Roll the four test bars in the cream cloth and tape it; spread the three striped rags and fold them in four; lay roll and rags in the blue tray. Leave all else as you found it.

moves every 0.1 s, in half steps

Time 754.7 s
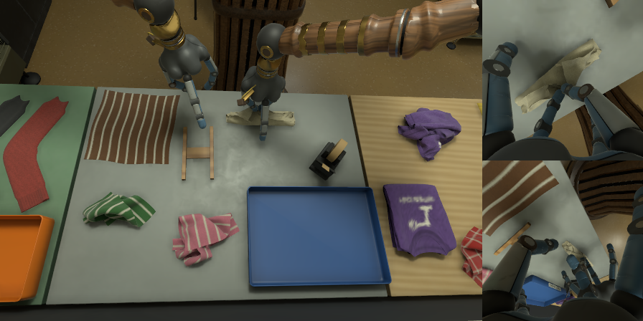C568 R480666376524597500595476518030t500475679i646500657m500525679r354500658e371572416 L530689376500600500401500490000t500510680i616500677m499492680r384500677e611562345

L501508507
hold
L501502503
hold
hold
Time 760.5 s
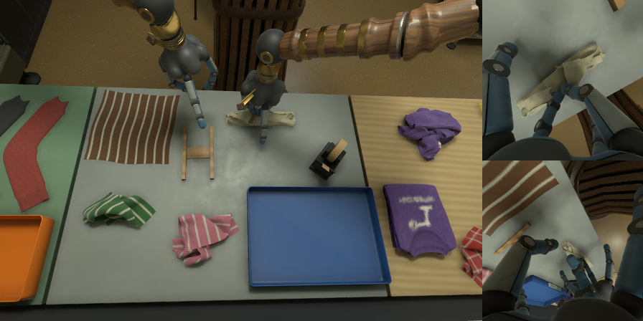C568 R480666376524597500595476518030t500475679i646500657m500525679r354500658e371572416 L530691373501600500400501490000t500510680i616500677m499492680r384500677e611562345

L501500503t500479487i497500501m501528481r502500501
Lt500485490i503500499m501522485r497500498
Lt500500495i516500492m501503493r483500491
Lt500512498i524500487m501483500r476500486
Lt500517501i518500489m501481500r483500489
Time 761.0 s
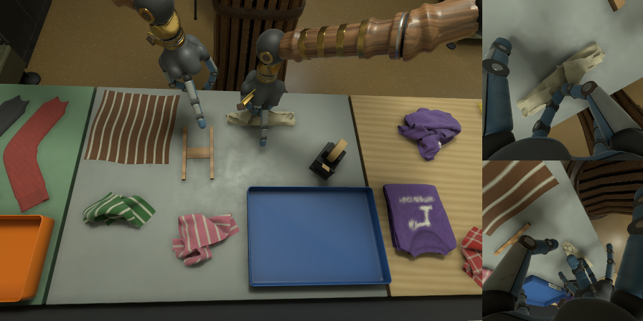C568 R480666376524597500595476518030t500475679i646500657m500525679r354500658e371572416 L530691373501600500400501490003t500512677i630500670m500490677r370500670e611562345

Lt500516502i513500490m500481502r485500488
Lt500507501i505500495m500492501r489500491
Li506500495r492500494
hold
hold
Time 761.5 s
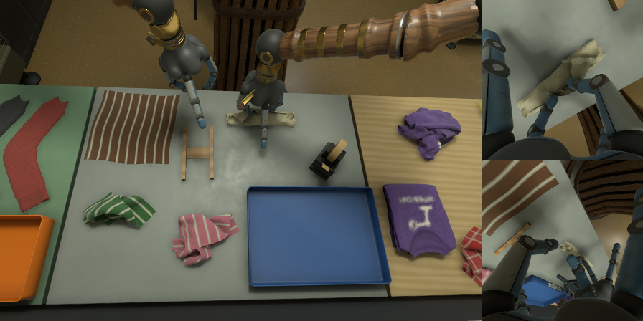C568 R480666376524597500595476518030t500475679i646500657m500525679r354500658e371572416 L530691373501600500400501490035t500527679i638500665m500473679r354500657e611562345

L501498503i505500496
L501496503i505500496
L502496501i505500496
L502494501i504500496
L504494502i503500497
